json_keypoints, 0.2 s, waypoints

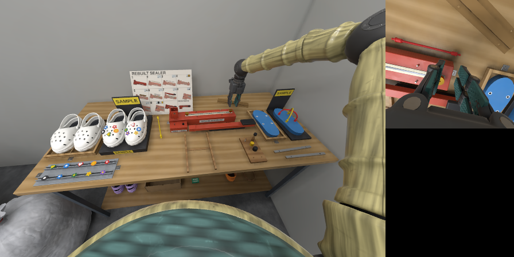R 895 -213 109, 0 1 -100, 12 -99 -1, 33. Base. Camera 131 5 609, 70 5 -71, 7 -100 0
{"arm": {"points": [895.4, -213.6, 229.1, 891.9, -186.5, 109.2, 898.4, -239.4, 108.9]}, "base": [0.0, 0.0, 0.000]}

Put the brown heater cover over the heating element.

{"arm": {"points": [915.2, -219.7, 224.6, 908.5, -193.2, 104.8, 923.2, -244.5, 104.5]}}
